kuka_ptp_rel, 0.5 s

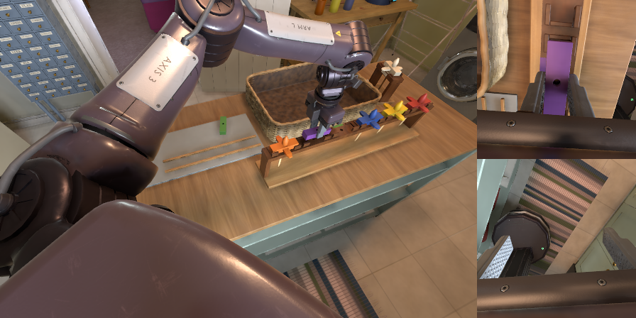R joints 141 51 -141 94 -80 29 122, 495 -363 1176, 0 0 -100, 0 -100 0, 110. L joints 105 15 -121 64 -65 22 -71, 633 119 1055, 9 -6 -99, -54 -84 -1, 25. Torso joints 838. Base. Head 36 54. Camera 118 45 1541, 47 35 -81, 59 -80 0

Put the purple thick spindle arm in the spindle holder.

L: PTP_REL {A1 -0.77, A2 0.33, A3 -0.07, A4 0.30, A5 0.68, A6 -0.62, A7 0.02}
L: GRIP(0.3)
